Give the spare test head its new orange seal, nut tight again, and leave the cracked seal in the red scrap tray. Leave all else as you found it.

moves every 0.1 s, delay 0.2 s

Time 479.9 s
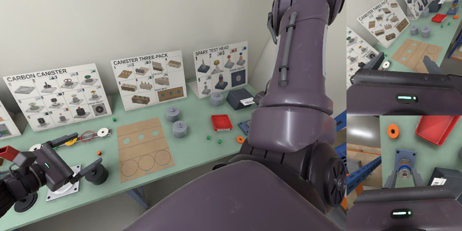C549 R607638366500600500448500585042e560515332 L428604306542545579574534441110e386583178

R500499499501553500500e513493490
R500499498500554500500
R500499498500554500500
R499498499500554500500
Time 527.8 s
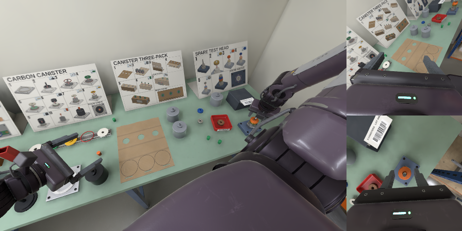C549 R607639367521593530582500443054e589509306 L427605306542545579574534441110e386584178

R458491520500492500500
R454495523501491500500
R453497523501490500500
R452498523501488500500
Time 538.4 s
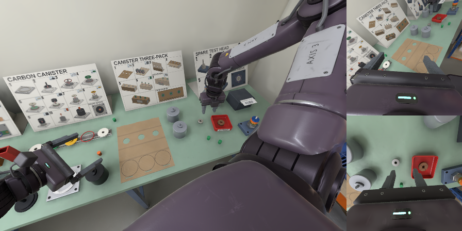C549 R544640376504600505598495520049e571516328 L428605306542545579574534441110e387584178

R497521499499496502500
R500510499500498501500
hold
hold
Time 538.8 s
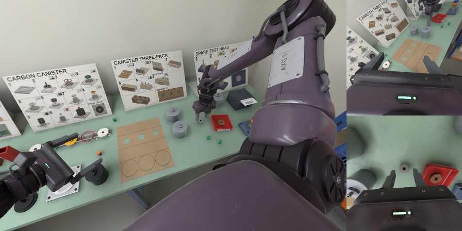C549 R538654376500600500595500532049e564525335 L428604306542545579574534441110e387583177

hold
hold
R500508498
R501516498
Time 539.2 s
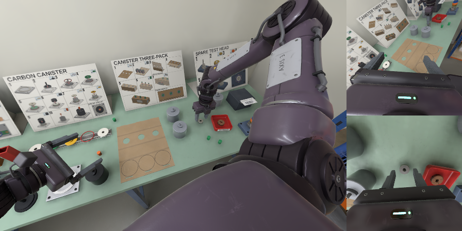C549 R538655377500600500594500533049e564525335 L428605306542545579574534441110e387583178

R501516498
R500512499
R500506499
hold
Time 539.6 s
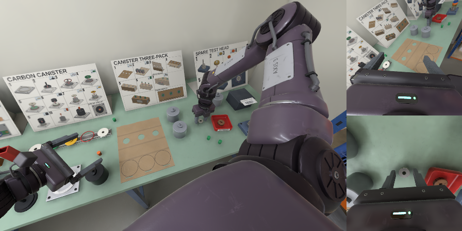C549 R539661376500600500594500533049e563529337 L428605306542545579574534441110e387583178

hold
R500499498
R500499498500500500460
R500499499500500500460
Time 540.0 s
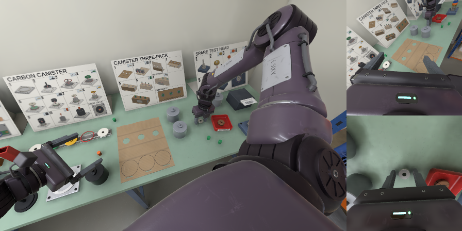C549 R538662377500600500594500533049e562530338 L428604306542545579574534441110e387583178

R500499499500500500460
hold
R500499499500500500467
hold
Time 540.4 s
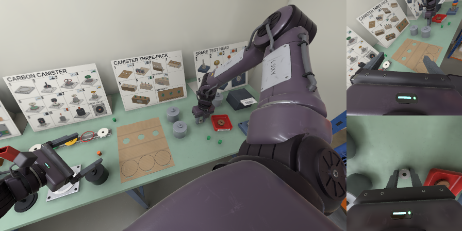C549 R538662376500600500594500533031e562530338 L428605306542545579574534441110e387583178

R501497499
R501487499501499500500
R501475498500497500500
R504462497500494500500
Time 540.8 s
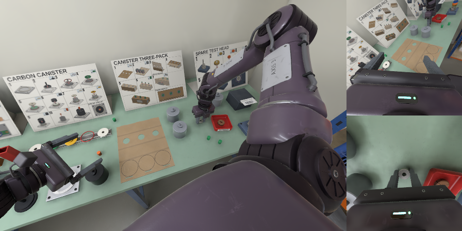C549 R539661376500600500594500533031e562530337 L428605306542545579574534441110e387583177

R510454497500490500500
R520454496500486500500
R530459494500483499500
R540467492500482499500
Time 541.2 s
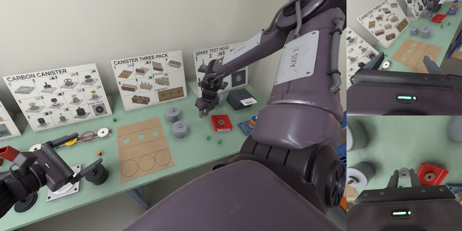C549 R542644376499600501590500544031e567520331 L428604306542545579574534441110e387583177

R546475492499481500500e506477479
R550484491499480500500
R551491491500480499500
R552496491500480499500
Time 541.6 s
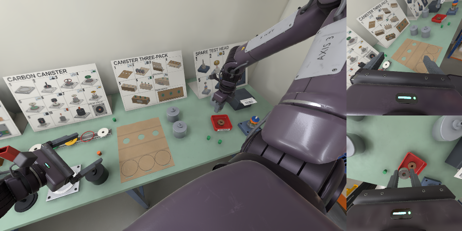C549 R560631373499600500573500568031e573507320 L428604306542545579574534441110e386584178

R552498491500480500500
R552499491500482500500
R551500490500483500500
R548502491501486500500
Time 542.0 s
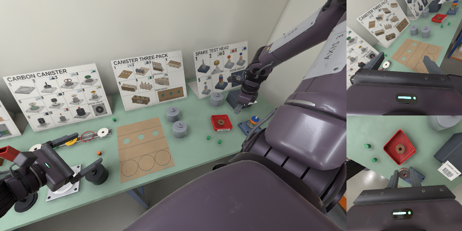C549 R583630370500600500549500587031e575504315 L428605306542545579574534441110e386584178

R543504492501489499500
R532506493500492499500
R519507495500496500500
R508504497500498500500
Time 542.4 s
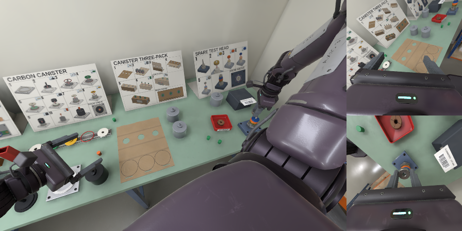C549 R603632366500600500531500595031e578506315 L427604306542545579574534441110e386584178

hold
R500498499
hold
hold
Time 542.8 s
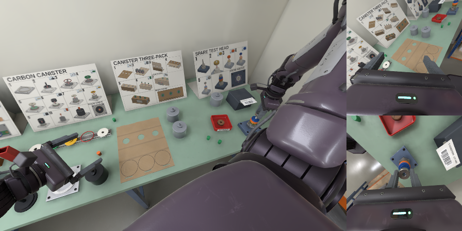C549 R606634366500600500528500596031e579508316 L427605306542545579574534441110e386584178

hold
R500500498
R500501498
R500502499
R500503499
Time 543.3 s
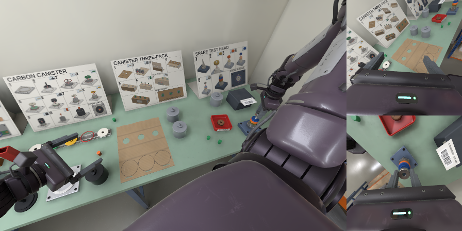C549 R607634366500600500528500596031e579508316 L427605306542545579574534441110e386584178

R500504498
R500504498
R500504499
R500504499
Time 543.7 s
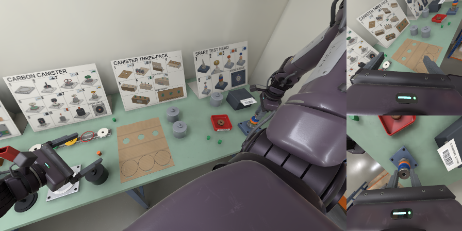C549 R607636366500600500528500596031e580509317 L427605306542545579574534441110e386584178

R500503498
hold
hold
hold
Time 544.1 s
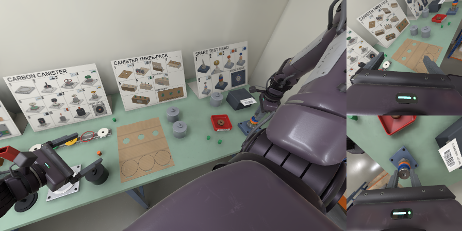C549 R607637366500600500528500596031e580511318 L427605306542545579574534441110e386584178

hold
R499502499500504500500
R500502499500523500500
R500502499501544500500
R500502499501553500500
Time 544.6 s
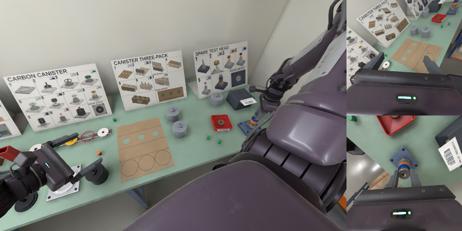C549 R607637366500600500535500594031e581511318 L428605306542545579574534441110e386584178

R500502499500555500500
R500502499500555500500
R500502499501555500500
R500502499501555500500
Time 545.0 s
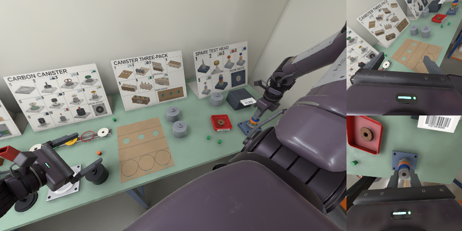C549 R607637366500600500591500541031e587513313 L427605306542545579574534441110e386584178

R500502499500555500500
R500502499500555500500
R500502499500555500500
R500502499500556500500
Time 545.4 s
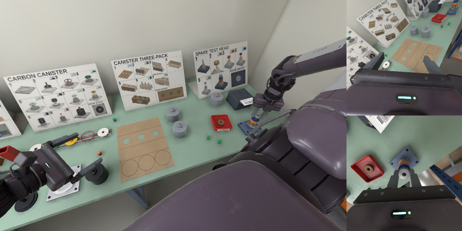C549 R607637366500600500591500459031e594517309 L427605306542545579574534441110e386584178

R501502499500555500500
R501502499500555500500
R501502499500555500500
R501502499500555500500
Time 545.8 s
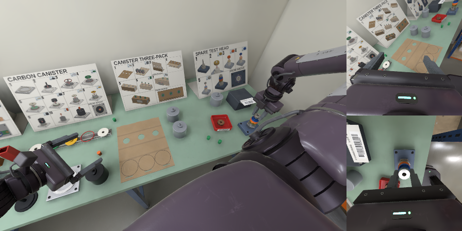C549 R607637366500600500531500405031e598521305 L427605307542545579574534441110e386584178

R501502499501556500500
R501502498501555500500
R501502498500555500500
R501502498500555500500
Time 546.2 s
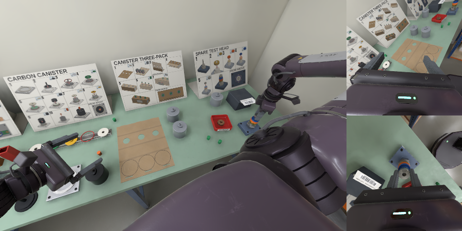C549 R607637366500600500450500414031e602526303 L427605306542545579574534441110e386584178

R501502498500555500500
R500502498500555500500
R500502498500551500500
R500502498500532501500
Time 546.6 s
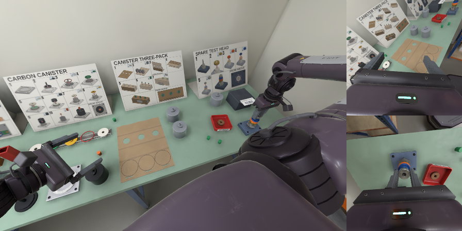C549 R607637366500600500402500479030e604530301 L427605306542545579574534441110e386584178

hold
R500502498500502500500
hold
hold
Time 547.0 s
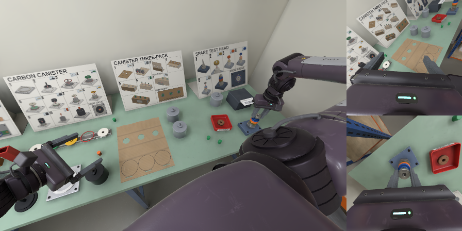C549 R607637366500600500402500517030e605532300 L427605306542545579574534441110e386584178

R500499499
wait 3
R500499499500500500512
hold
hold
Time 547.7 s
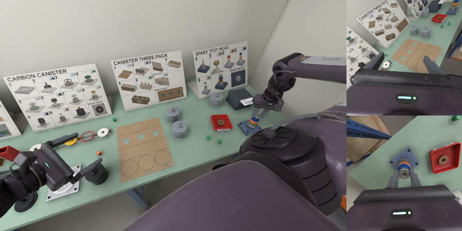C549 R607637366500600500402500518030e605532300 L427604306542545579574534441110e386584178

hold
hold
hold
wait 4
R500499498500499500500
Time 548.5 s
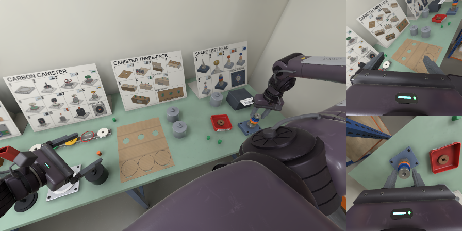C549 R607637366500600500402500518042e605532300 L427605306542545579574534441110e386584178

R500500497500482500500
R500502497500459500500
R500501498501448500500
R499500499501446500500
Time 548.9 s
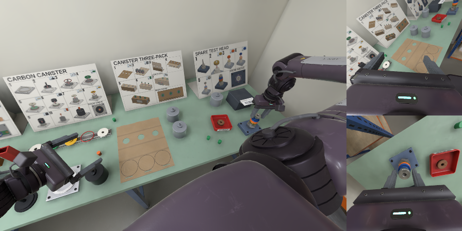C549 R607638366500600500400500497042e605532300 L427605306542545579574534441110e386584178

R500499499500446500500
R500499498500446500500
R500499498500446500500
R500499499500446500500
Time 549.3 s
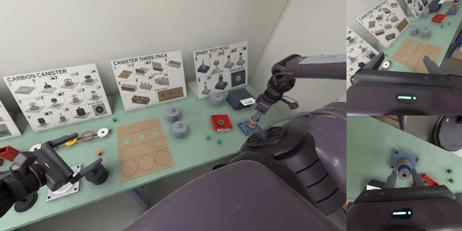C549 R607638366500600500435500424042e603528302 L427605306542545579574534441110e386584178

R500499499501445500500
R499499499501445500500
R499498498500446500500
R500498498500446500500
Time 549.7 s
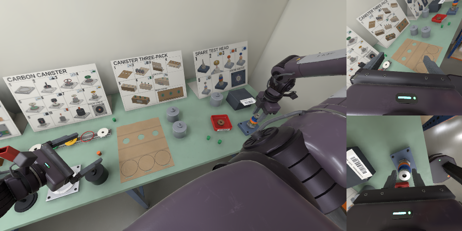C549 R607638366500600500513500401042e600524304 L427605306542545579574534441110e386584178

R500499499501446500500
R500499499501446500500
R500499498500446500500
R500499498500446500500
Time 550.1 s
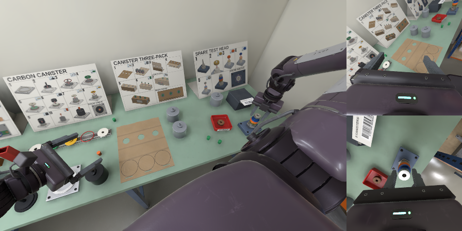C549 R607638366500600500582500443042e595519307 L427605306542545579574534441110e386584178

R499499499501446500500
R500499499501446500500
R500499498500446500500
R500499498500446500500
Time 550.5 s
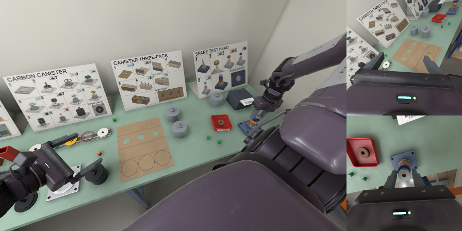C549 R607638366500600500597500523042e590515311 L427605306542545579574534441110e386584178

R500499499500446500500
R500498499500446500500
R500499499500446500500
R500499498501446500500
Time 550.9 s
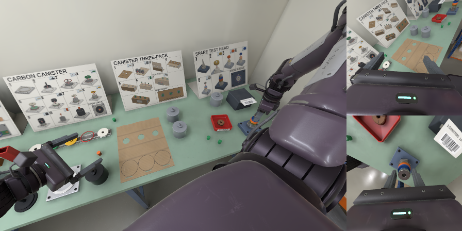C549 R607638366500600500548500588042e583512316 L427605306542545579574534441110e386584178

R500499498500446500500
R500498499500448500500
R500499499500465501500
R500499499500486500500
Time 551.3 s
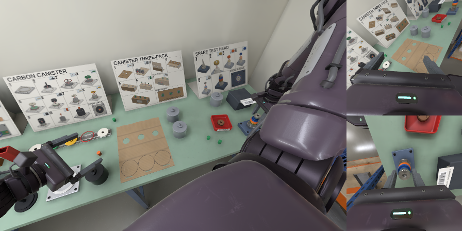C549 R607638366500600500467500594042e575511322 L427605306542545579574534441110e386584178

hold
R500499498
hold
hold
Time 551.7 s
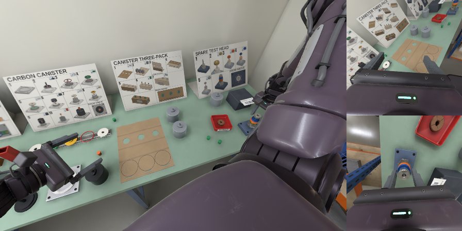C549 R607638366500600500447500585042e572511324 L427605306542545579574534441110e386584178

R500499499500501500460
R500499499500500500460
R500499498501500500460
hold
R500498498500500500490
R500498498500500500490
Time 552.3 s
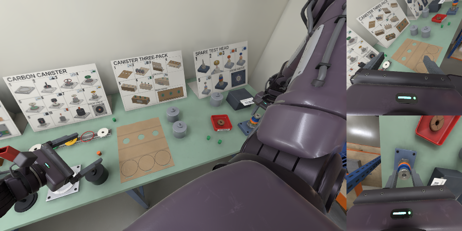C549 R607638366500600500448500585032e572511323 L427605306542545579574534441110e386584178

R500498498500509500490
R500499499500530500500
R500499499500547500500
R500499499500553500500
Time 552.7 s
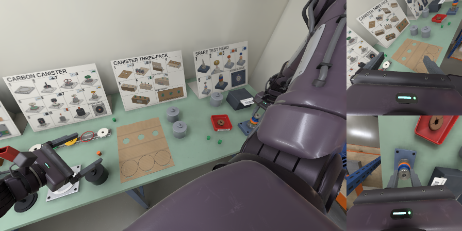C549 R607638366500600500452500588031e572511323 L427605306542545579574534441110e386583177

R500499499500554500500
R500499499500555500500
R500499499500554500500
R500499499500554500500
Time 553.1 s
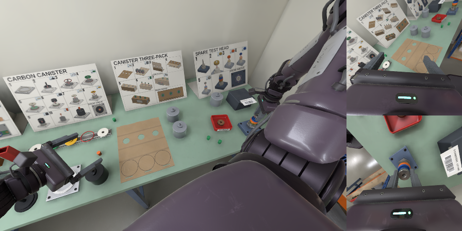C549 R607638366500600500528500596031e580511318 L427605306542545579574534441110e386584178

R500499499501554500500
R500499499501554500500
R500498499500554500500
R500498499501555500500
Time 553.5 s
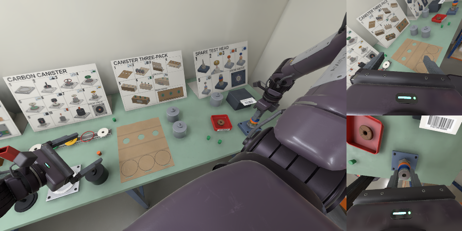C549 R607638366500600500590500544031e587513313 L427605306542545579574534441110e386584178

R500499499501554500500
R500499499500554500500
R500498499500554500500
R500499499501554500500
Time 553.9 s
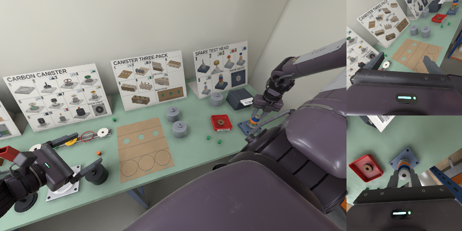C549 R607639366500600500593500462031e594517308 L427605306542545579574534441110e386584178

R500499499501554500500
R500499499500555500500
R500499499500555500500
R500499499501554500500
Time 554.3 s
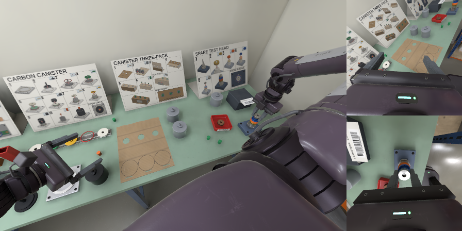C549 R607639366500600500534500406031e598522305 L427605306542545579574534441110e386584178

R500499498501554500500
R500499498500554500500
R500499498500554500500
R500499498501554500500
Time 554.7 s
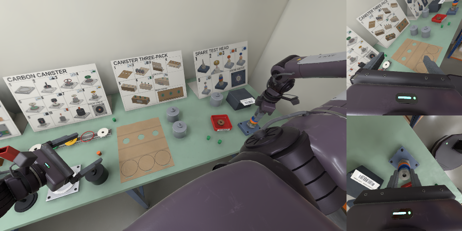C549 R607639366500600500453500412031e602526303 L427605306542545579574534441110e386584178

R500499498500555500500
R500499498500555500500
R500499498500545500500
R500498498500524500500
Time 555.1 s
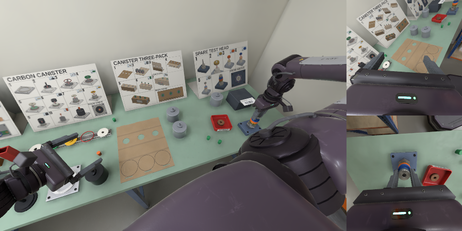C549 R607639366500600500403500476031e604531301 L427605306542545579574534441110e386584178

hold
hold
R500498498500500500511
hold
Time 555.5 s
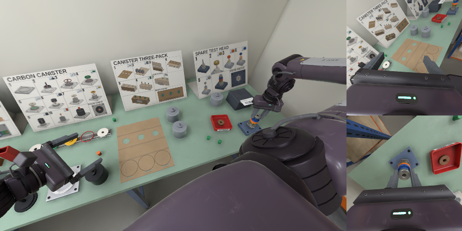C549 R607639366500600500402500518031e605532300 L427605306542545579574534441110e386584178

hold
hold
hold
hold
R499500500500498500500
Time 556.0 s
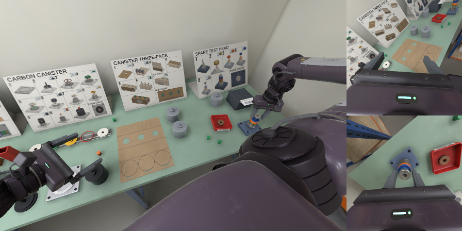C549 R607638366500600500402500518042e605532300 L427605306542545579574534441110e386584178

R500500499501481500500
R500499499501459500500
R500498498500448500500
R499499498500446500500
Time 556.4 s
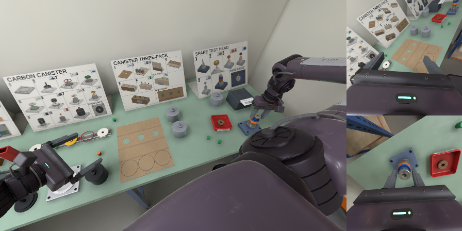C549 R607639366500600500400500497042e605532300 L427605306542545579574534441110e386584178

R500499499500446500500
R500499499500446500500
R500499498501446499500
R500499498501445500500e495493504
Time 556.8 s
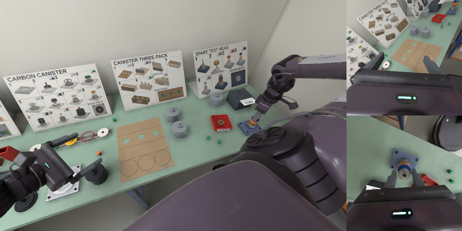C549 R607639366500600500435499424042e603528302 L427605306542545579574534441110e386584178

R500499498500446500500
R500498499500446500500
R499499499500446500500
R500499499501446500500
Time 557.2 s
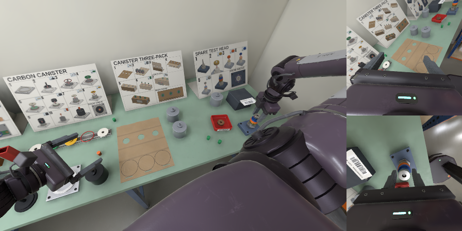C549 R607639366500600500512500401042e600524304 L427605306542545579574534441110e386584178

R500499498501446500500
R500498498500446500500
R500499499500445500500
R500499499501446500500
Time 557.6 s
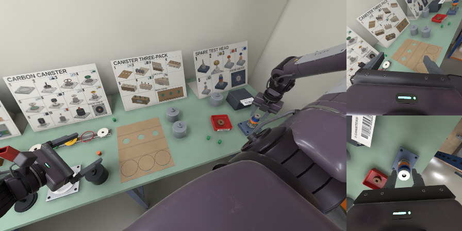C549 R607639366500600500582500443042e596519307 L427605306542545579574534441110e386584178

R499499499501446500500
R500499498500446500500
R500499498500446500500
R500499499500446500500
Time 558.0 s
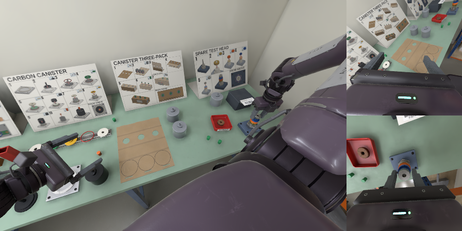C549 R607639366500600500597500523042e590515311 L427605306542545579574534441110e386584178

R500498499500446500500
R500499498501446500500
R500499498501445500500
R500499498500446500500
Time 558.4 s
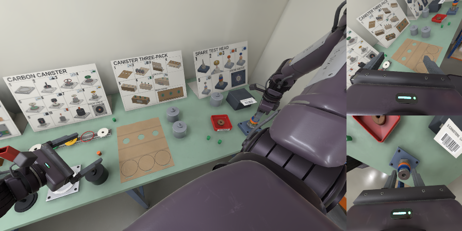C549 R607639366500600500548500588042e583512316 L427605306542545579574534441110e386584178

R500499499500446500500
R500499500500447500500
R500499499500465500500
R499498498500487500500
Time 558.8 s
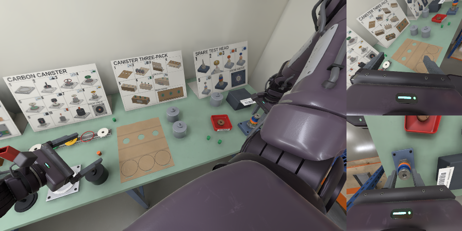C549 R607639366500600500467500594042e576511321 L427605306542545579574534441110e386584178

R500498498
hold
hold
hold
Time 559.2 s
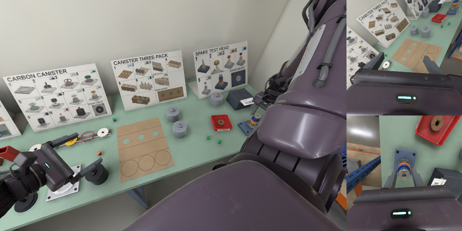C549 R607638366500600500447500585042e572511323 L427605306542545579574534441110e386584178

R499499499500500500460
R499499499500500500460
R500499498500500500460
hold
R500499498501500500460
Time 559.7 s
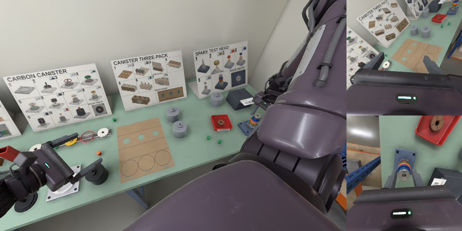C549 R607639366500600500448500585042e572511323 L427605306542545579574534441110e386584178

hold
R500499499500509500500
R500499499500530500500
R500499499501548500500
